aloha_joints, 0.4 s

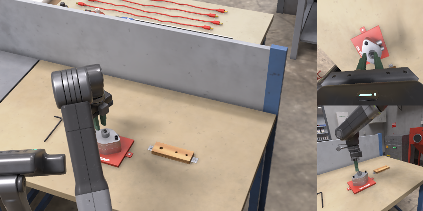R joints -35 41 76 0 63 -35, 543 264 125, 0 0 -100, 94 -34 0, 21. Torso joints 481. Base. Camera -618 -512 1443, 67 31 -67, 38 -92 -5
[-0.616, 0.722, 1.322, 0.004, 1.093, -0.613, 0.19, 0.481, 0.000, 0.000, 0.000]

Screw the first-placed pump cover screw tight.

[-0.572, 0.697, 1.368, -0.004, 1.077, -1.493, 0.19, 0.481, 0.000, 0.000, 0.000]
